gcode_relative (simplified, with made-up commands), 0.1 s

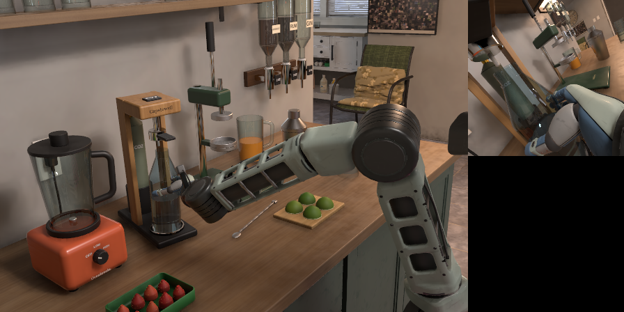R 928 100 141, 93 27 -26, 28 -96 1, 73, tips 12 0 105, 17 88 105, 3 83 105, -11 81 102, -23 80 90. Camera 2 869 634, 63 -71 -33, -76 -65 -5

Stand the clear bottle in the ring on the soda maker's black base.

G91 G1 X1.6 Y0.1 Z-1.1 A0.0 B0.0 C0.0 S58.4
